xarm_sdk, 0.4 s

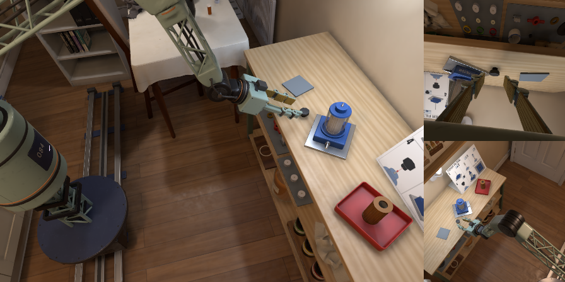R 1105 -48 68, 83 -4 -56, 5 100 0, 60. Camera 728 -718 887, 4 59 -81, 97 -21 -11
arm.set_servo_cartesian([1104.8, -48.3, 67.6, 179.6, 56.1, 177.1])
arm.set_gripper_position(290)

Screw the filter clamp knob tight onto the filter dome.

arm.set_servo_cartesian([1143.2, -50.3, 40.6, 179.6, 56.1, 177.1])
